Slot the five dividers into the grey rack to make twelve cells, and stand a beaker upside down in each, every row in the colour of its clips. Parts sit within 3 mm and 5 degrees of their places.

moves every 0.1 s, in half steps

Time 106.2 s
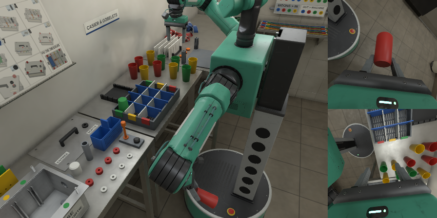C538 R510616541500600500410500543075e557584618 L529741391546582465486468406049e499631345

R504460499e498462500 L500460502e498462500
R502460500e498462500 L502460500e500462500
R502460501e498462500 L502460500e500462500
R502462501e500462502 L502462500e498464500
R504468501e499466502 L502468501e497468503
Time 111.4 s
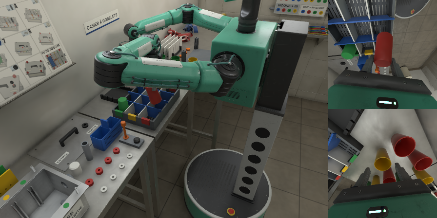C538 R458662571518598510451500587075e532599606 L475649475490593464579485441048e455583406

L491508451488496532500e514456498
L491506457491496529500e510470499
L494502469493496522500e504486501
L499502480495498514500
L499500490
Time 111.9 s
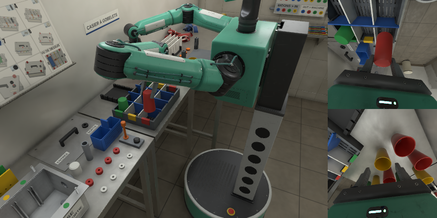C538 R458662571518598510451500587075e532599606 L472651464471585456583499444048e458576406

L501498498499500502500
hold
hold
R505510503 L504504501502500500500
R508522506 L504514499504500499500
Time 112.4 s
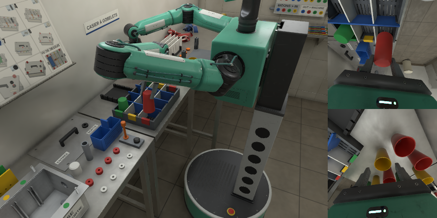C538 R459662571518598510451500587075e532599606 L472652464471585456583500444048e458577406

R512538507500502500500 L504532499506500499500
R512546507 L504548499
R512544505 L502556500
R509530504 L502558500e486532516
R507514502 L502550500e489524515
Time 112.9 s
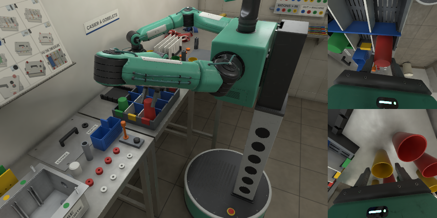C538 R461673573518598510451500587075e533605608 L472664464471586458583500444048e455584407

L504538499502500500500
L504526499
L502516501
R502498500 L502506501
L502500501
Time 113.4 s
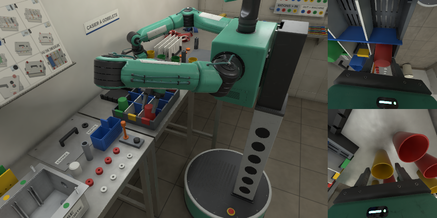C538 R461673573518598510451500587075e533605609 L472672464472586459583501444048e454588408

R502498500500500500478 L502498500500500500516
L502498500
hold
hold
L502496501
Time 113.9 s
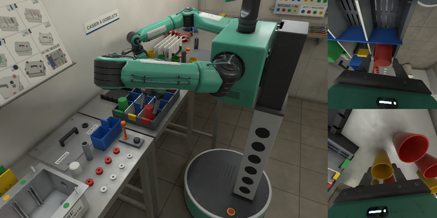C538 R461673573518598510451500587057e533605608 L472672464472587459583501445064e454588408

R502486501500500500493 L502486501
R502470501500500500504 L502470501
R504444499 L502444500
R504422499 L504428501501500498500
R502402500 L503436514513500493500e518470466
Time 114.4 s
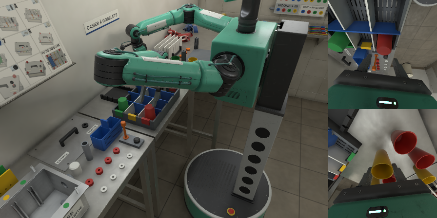C538 R461660573518598510451500587058e534600609 L472659464473588460583500444064e456583405

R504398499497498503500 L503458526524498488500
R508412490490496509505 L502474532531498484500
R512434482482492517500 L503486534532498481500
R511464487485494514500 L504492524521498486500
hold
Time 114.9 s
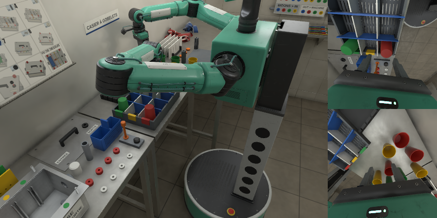C538 R463643570508600501448503585053e540592613 L473654471485597481584502446064e460583393

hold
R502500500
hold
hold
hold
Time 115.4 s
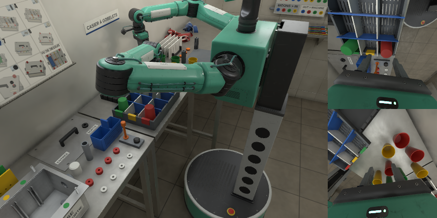C538 R462643570508600501448503585053e540592613 L472654471485597481584502446064e460584393

hold
hold
hold
R502500501500496500521
R502504501500490500500
R500508502502482500500
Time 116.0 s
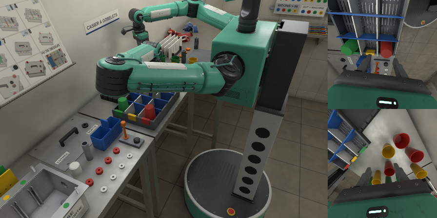C538 R462644570508600501445503583074e540592613 L472654471485597481584502446064e460584393

R499510502504472501500
R499512502504466501500
R499514502502464501500
R499516502502462501500
R499516502504462499500
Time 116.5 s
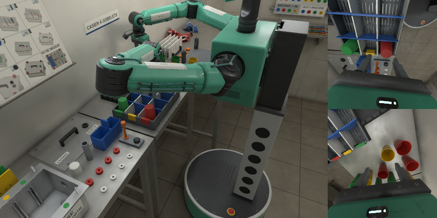C538 R461648571507600507422501563074e539594613 L472655471485597481584502446064e460584393

R499514502504462499500
R497514503504462501500
R497516503504462501500
R499516502504462499500
R499516502504462499500
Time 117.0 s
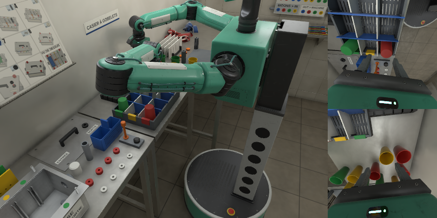C538 R460652572504599513405499532074e538596612 L472654471485597481584502446064e460584393

R499514502502462501500
R497514503502462501500
R497514503504464501500
R498516500504464501500
R498516500504462499500
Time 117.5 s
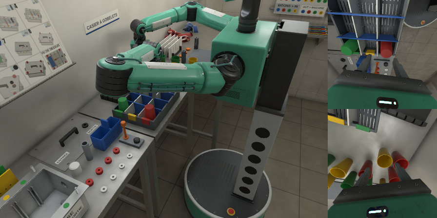C538 R458657572498599517400498497074e538598612 L472654471485597481584502446064e460584393

R497516503504462499500
R497514503502464501500
R499514502502466501500
R499512502504468499500
R498508500502478500500
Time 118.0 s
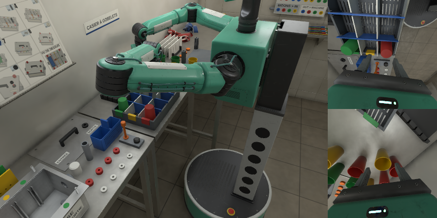C538 R457661573493598519407500464074e538600613 L472654471485597481584502446064e460584393

R500504500500486500500
hold
hold
hold
R501508504500500502500 L503496503504500499500
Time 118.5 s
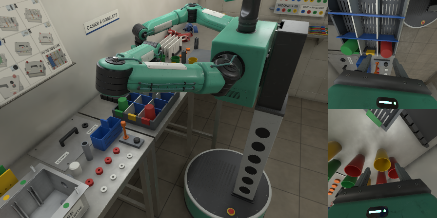C538 R457662573491598518409500458074e539600614 L472654471486597481584502446064e460584393

R500522508 L502496510509500496500
R499538511 L503494518516500492500
R497546513 L503490526522498488500
R499542511 L504488530527498485500
R500530506e495508495 L505486534530498482500
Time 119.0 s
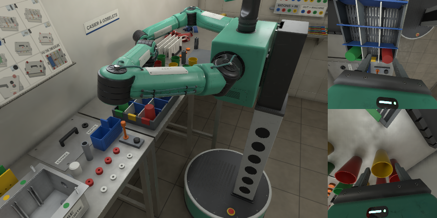C538 R456673575491598518409499458074e539605614 L473652477496600500585503447064e462587387

R503514503e495502497 L505486536532498481500e512522466
R502502500500500502479 L505484536532498481500
L505482536532498481500
L505484536532498481500
R502498501500500500492 L503482534532498481500
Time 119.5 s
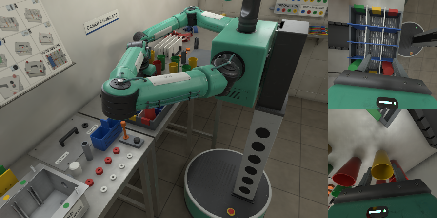C538 R456674575490598519409499458058e539605614 L473649486511596526586503449064e465593379

R502496501 L503482536535500483500
R502486501 L503480536535498483500
R502468501 L503480534532498481500
R502440501 L505480534532498481500
R504416499 L505480534532498481500
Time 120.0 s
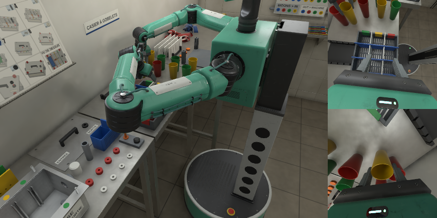C538 R456665576490598519409499458058e539602614 L473644496527578556588504452064e468600373

R504398499 L503478534532498481500e503518495
R507394496496502499500 L503478534532498481500
R513412486483506498500 L502478532533498483500
R519440479473512499500 L502478532533498483500
R525468475467514500500 L502476532532498481500
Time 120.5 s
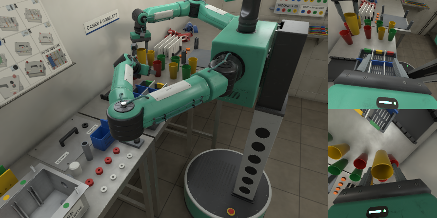C538 R458644573492599509407495463058e542593616 L473639504537555575589504454064e469607371

R526486473465514501500 L502476532532498481500
R526492471463516501500 L502476532532498481500
R525492469463516499500 L502476531532498481500
R526490471463514499500 L499476529532498481500
R526490471465514501500 L499476529532498481500
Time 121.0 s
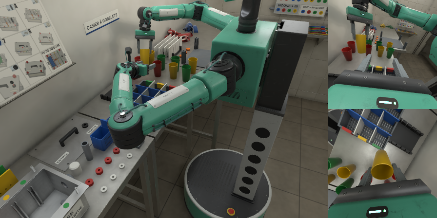C538 R464641564490596474403484481058e550600623 L472632513543521588590501456064e468617373

R524490471465516501500 L501478527531498484500e492546518
R526490471463516499500 L502480522528498487500
R526488471463514499500e533534523 L500484516518500491500
R524488471463514501500e532534521 L501490510511500493500
R524488471465516501500e534532520
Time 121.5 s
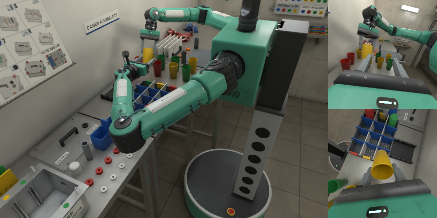C538 R470639556484582446402481501058e559609629 L472629517543501590590500457064e467626376

R524488473465516499500
R522482474463514501500 L502494500502500500500
R522486474463514501500
R522488474465514501500 L504500501
R522486474465514501500
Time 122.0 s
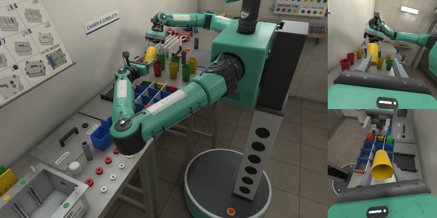C538 R476635549474561425403484520058e569619634 L472629517543500590590500457064e467628376

R522486474463516499500
R523484476463516499500
R523484476463514501500
R523484476465514501500
R519486479467514500500
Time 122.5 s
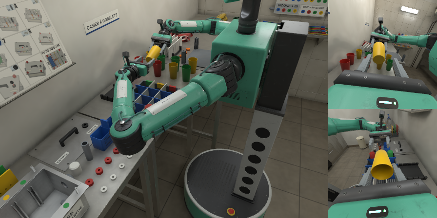C538 R481632542463533413407494538058e579630636 L472629517543500590590500457064e467628376

R518488483471512499500
R514490488478508502500
R510492491486506502500
hold
hold
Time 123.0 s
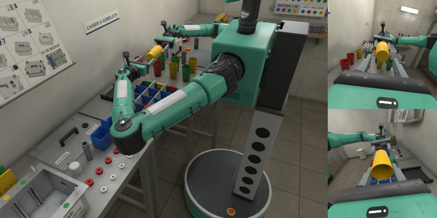C538 R483630540457521412410500544058e585636636 L472629517543500590590500457064e467628376

hold
hold
hold
L504498499
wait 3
L509500510500498500500
L516502523
L522502538498498500500
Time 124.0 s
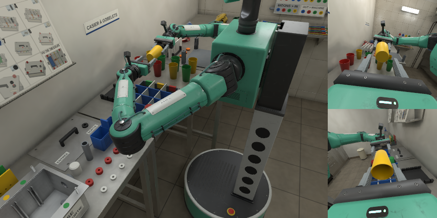C538 R483630540457521412410499543058e584636636 L474629519543500590590500457064e466629378

L524500545
L523498542
L516498531
L510498514
L505498503
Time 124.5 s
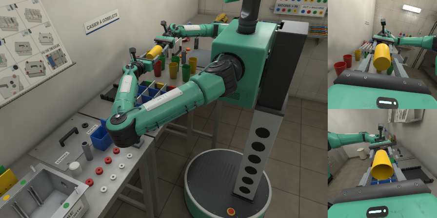C538 R483630540457521412410500543058e584636636 L478629529542500591591500458064e461630386

hold
L502498500500500500476
hold
hold
hold
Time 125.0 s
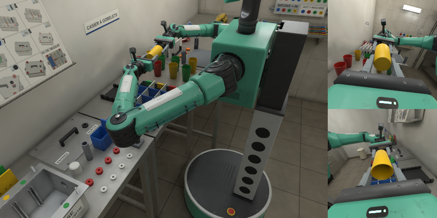C538 R483630540458521412410500543058e584636636 L478629529542500591591500458048e461630386

R502498500500500500517
hold
L501498498500500502490
hold
L501498498
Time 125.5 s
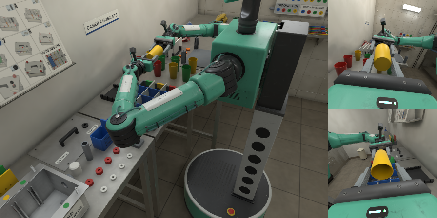C538 R483630540458521412410500543075e584636636 L478629529542501591591500458048e461630386

R507496511 L497498488
R510496524502500500500 L492498475
R505500536509500496500 L486502460492500502500
R494508543518500491500 L481506451483500506500
R478518537528500487500 L482510453476500512500
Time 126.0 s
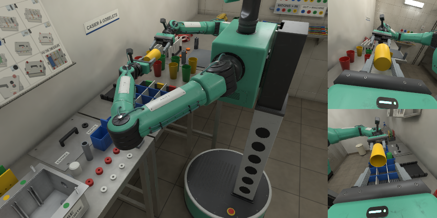C538 R483631548459531414410500543075e587633637 L474630520541509591591500458048e464625379

R466530529533500485500 L486514460469502516500e506426476
R459532525537500484500 L488514462465502517500e504426484
R459532527537500482500 L488514462465500517500
R461530526537500482500 L488514462465500517500
R463528526537500484500 L488512462465500517500
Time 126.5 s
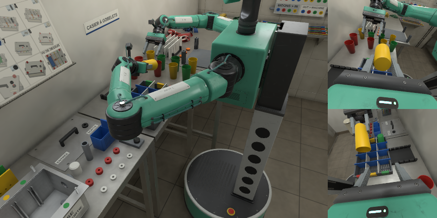C538 R473639555466560427410500543075e574621635 L470634511538539584591501458048e467608373

R463528526537500484500e439452479 L488512462465500515500
R462530528535502485500e438452475 L488514462465502515500
R462528530535502483500 L486512460465502517500
R462528530537500482500 L486512460465502517500
R464528528537500484500 L488512460465500517500
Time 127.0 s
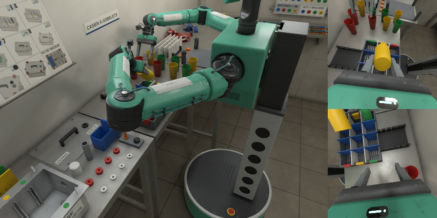C538 R461648563479586455410500543075e558609629 L466638499530571563590500457048e468599373

R464526528537500484500 L488512460465500517500
R464524530537500484500 L487510458465500517500
R463524532537500484500 L485510458465502515500
R463524532535500485500 L485508458467502515500e494468518
R465524532535500483500 L488508460467500517500
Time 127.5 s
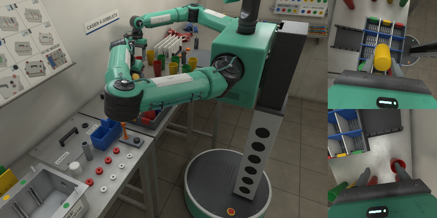C538 R450655572493599486410500543075e542601617 L461641488517591537590500457048e468592375

R465522532537500484500 L487508458465500517500
R464522530535500485500 L487508458465502517500
R466520527531500486500 L485506458465502517500
R471516524528500489500 L485508458467500515500
R482510517523500492500 L490526468472500513500
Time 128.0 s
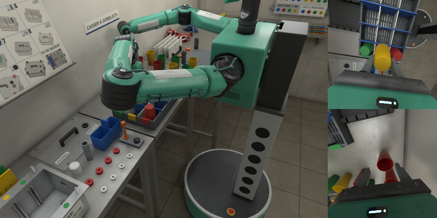C538 R441661579507599514410500543075e527599600 L456645476503600508590500457048e467586380

R492504510513500495500 L494542477480500509500
R497500505506500499500 L499542488487500505500e489500515
R501500504 L501530496
L504514501
L504504501
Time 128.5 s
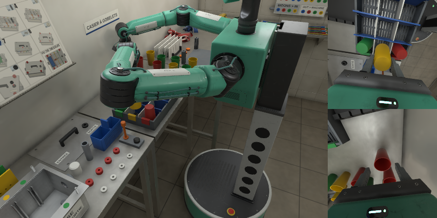C538 R440662580509598519410500543075e524599596 L456653474500600500590500457048e465586382

hold
hold
R505510505 L504506501
R506524509 L504518501
R507538513 L504536501
R507546513 L502550501
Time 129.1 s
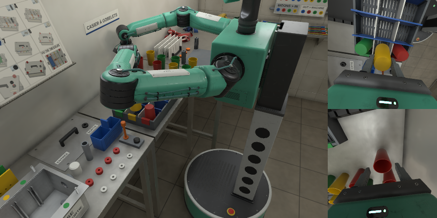C538 R440665581509598519410500543075e525601597 L456656474500600500590500457048e464588383

R507542511 L502558501
R508530506 L504558501e489516513
R507514502 L504548501
R504502501 L502534501
L502522500
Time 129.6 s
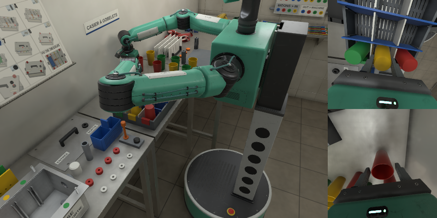C538 R441674583509598519410500543075e525605598 L456672474500600500590500457048e462593385

L504514499
L504506501
L502500501
R502498501502500500477 L502500501500500500516
hold
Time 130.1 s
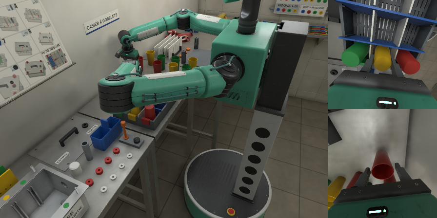C538 R441674583509598519410500543075e525605598 L456674474500600500590500457058e462594385

hold
hold
hold
hold
R502498500498500500490
hold
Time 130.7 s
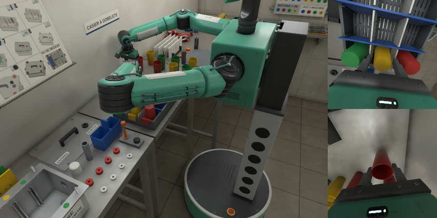C538 R441674583509598519410500543058e525605598 L456674474500600500590500457064e462594385

R504492501 L502490501
R504480501 L502480501
R502456501 L502458501
R502428501 L505434503504500499500
R504406499 L509432512511500495500
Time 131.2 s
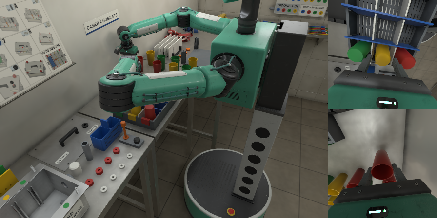C538 R441665583509598519410500543058e526600598 L456666475500600501590500457064e463591383

R505394497 L513450528522500490500e510498483
R512402491491500504500 L516466537531500486500e511508479
R524424479480500509500 L516472539535500483500e511516479
R534452471471500514500 L517474541535500483500e509520479
R537476466467500515500 L519474541533500483500
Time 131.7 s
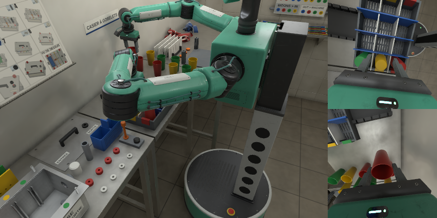C538 R445643578502600506410499543058e532591605 L459656483513595527590500457064e466594377

R538490463465500515500 L518474539533500483500
R538492461463500516500 L516474537535500483500
R537490459463500518500e548526552 L516472537535498485500
R538492461465500517500 L516472539535498485500
R538490461465500515500 L518472537535500483500
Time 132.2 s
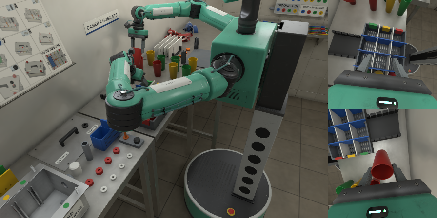C538 R454641568487596475410499543058e546597620 L463649493526579555590500457064e469600372

R538490463463500516500 L516472537535500483500
R538488463463500516500 L516470537535500485500
R538488463465500515500 L518468537533500485500
R538488463465500517500 L517468535533500483500
R538486463463500518500 L515470533535500483500
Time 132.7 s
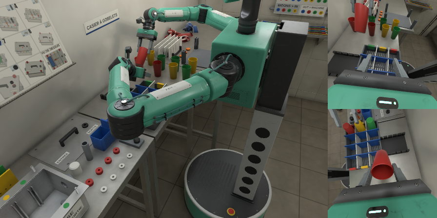C538 R464638558474580446410500543058e560608630 L467641503536554576590500457064e469607371

R538486463463500516500 L515470533535500483500e494528508
R538486463465500515500 L515468533535500483500
R539484465465500517500 L513466534535500485500
R539484465465498517500 L514468531535498485500
R539484465465498515500 L514470529533498485500
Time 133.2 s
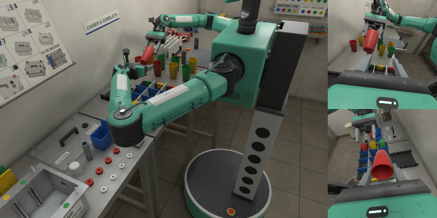C538 R473635550464556426410499544058e573622635 L470634511542524587590501457064e468616373

R539482465465500515500e541552506 L513472528529500486500
R538482470467500517500e538550503 L510478522524500488500
R534484473469500516500 L507484513516500492500
R527488477476500510500 L505490505509500496500
R519492485483500506500
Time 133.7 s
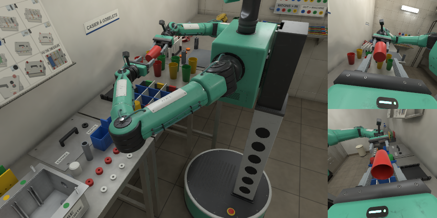C538 R482631541458527413410500543058e583635636 L472629517543501590590500457064e466625376

R511494493491500504500 L502498500
hold
hold
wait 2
R501498498
hold
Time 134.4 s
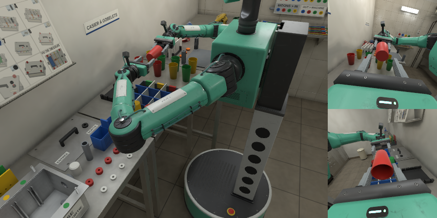C538 R483630540458521412410500543058e584637635 L472628517543500590590500457064e466625376

R501498498
hold
hold
hold
L509500510
L514502523499500502500
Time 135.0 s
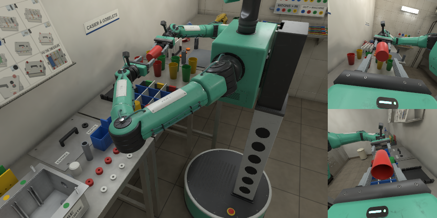C538 R483630540458521412410500543058e584637635 L472628517543500590590500457064e466626376

L520502538
L524500545
L523500542
R504498499 L518498529e483496531
L510498514e490494517
